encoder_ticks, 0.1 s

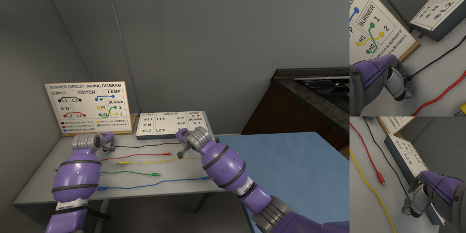R joints 30 18 -35 105 9 -72 9, 464 -69 26, 8 -15 -99, 89 46 0, 10, tips 17 29 106, 18 64 107, 6 43 74, -10 40 66. L joints 22 13 7 95 7 -67 -9, 488 320 1, 0 18 -98, -100 0 0, 10, tips 18 -29 106, 18 -64 108, 6 -44 75, -10 -40 66. Torso joints 511. Base. Head -3 44. Camera 118 -4 570, 72 -4 -69, -5 -100 0
2393,2249,1648,3241,2148,1227,2150,10,17,29,106,18,64,107,6,43,74,-10,40,66,2300,2196,2127,3134,2131,1285,1948,10,18,-29,106,18,-64,108,6,-44,75,-10,-40,66,511,0,0,2048,2014,2548

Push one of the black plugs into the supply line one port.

2393,2249,1648,3241,2148,1227,2150,10,17,29,106,17,64,107,6,43,74,-10,40,66,2299,2196,2127,3126,2132,1294,1947,10,18,-29,106,17,-65,108,6,-44,74,-10,-40,67,511,0,0,2048,2015,2547
